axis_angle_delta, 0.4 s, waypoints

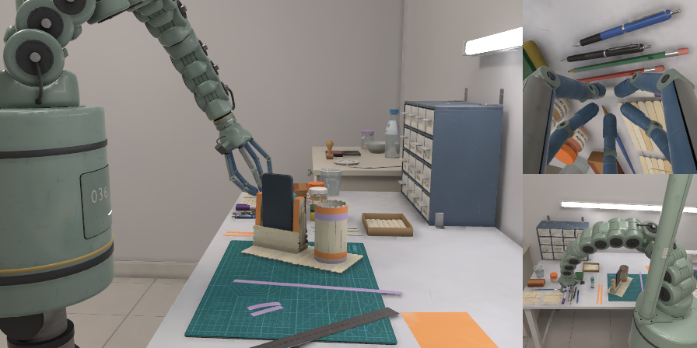R 389 487 71, 43 12 -89, -32 95 -3, 23, tips 0 -18 191, 17 -6 191, 11 15 191, -10 14 191, -18 -6 191. Camera 520 -883 356, -9 98 -17, 100 9 -1

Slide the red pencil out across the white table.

position: 0.0 0.0 -0.2; rotation: 0.40 -0.31 0.86 0.2; gripper: 2.4; thumb: 0.0 0.0 0.0; index: 0.0 0.0 0.0; middle: 0.0 0.0 0.0; ring: 0.0 0.0 0.0; little: 0.0 0.0 0.1
